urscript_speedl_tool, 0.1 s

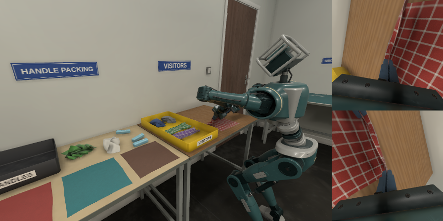R 526 446 1289, -47 76 44, -35 -62 70, 2. L 396 458 1197, -22 77 60, 53 61 -59, 2. Base. Camera 1287, -1 30 95, 100 2 0

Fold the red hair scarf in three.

speedl(in_tool([-0.002, -0.062, -0.011, -0.32, -0.01, 0.00]), a=5) # right
rq_move(255) # right
speedl(in_tool([-0.004, 0.036, -0.013, 0.32, 0.02, -0.02]), a=5) # left
rq_move(255) # left
set_base([0.000, 0.000, 0.00])
